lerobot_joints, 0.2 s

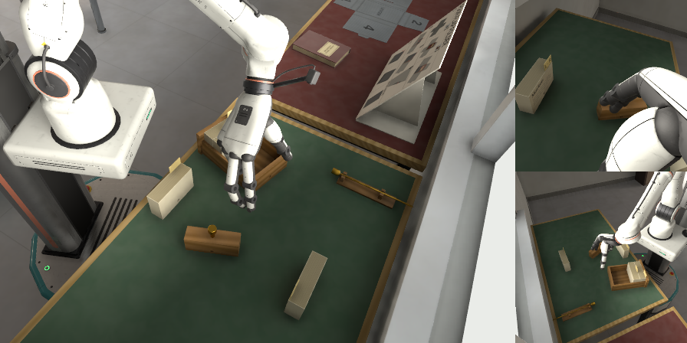R joints -3 10 120 -63 72 135, 542 -127 901, 35 -10 -93, -49 -87 -9, 136, tips 22 -15 176, 33 148 177, 9 148 178, -14 57 94, -30 56 84. Torso joints 452. Base. Camera 533 -635 1567, -2 62 -79, 99 11 7
{"j1.pos": -3.1, "j2.pos": 10.3, "j3.pos": 119.8, "j4.pos": -63.1, "j5.pos": 72.3, "j6.pos": 135.2, "grip.pos": 100, "thumb_x.pos": 21.7, "thumb_y.pos": -14.5, "thumb_z.pos": 175.6, "index_x.pos": 33.3, "index_y.pos": 147.8, "index_z.pos": 177.3, "middle_x.pos": 8.7, "middle_y.pos": 147.7, "middle_z.pos": 178.0, "ring_x.pos": -13.8, "ring_y.pos": 57.0, "ring_z.pos": 93.5, "little_x.pos": -30.1, "little_y.pos": 55.8, "little_z.pos": 84.2, "t1.pos": 452.0, "forward.pos": 0.0, "left.pos": 0.0, "turn_left.pos": 0.0}

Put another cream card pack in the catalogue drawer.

{"j1.pos": 2.3, "j2.pos": 13.6, "j3.pos": 116.1, "j4.pos": -65.4, "j5.pos": 68.4, "j6.pos": 132.4, "grip.pos": 100, "thumb_x.pos": 21.9, "thumb_y.pos": -14.5, "thumb_z.pos": 175.6, "index_x.pos": 33.1, "index_y.pos": 146.9, "index_z.pos": 177.1, "middle_x.pos": 8.6, "middle_y.pos": 147.5, "middle_z.pos": 178.0, "ring_x.pos": -13.8, "ring_y.pos": 57.1, "ring_z.pos": 93.7, "little_x.pos": -29.7, "little_y.pos": 55.9, "little_z.pos": 83.8, "t1.pos": 451.9, "forward.pos": -0.1, "left.pos": -0.2, "turn_left.pos": 0.0}
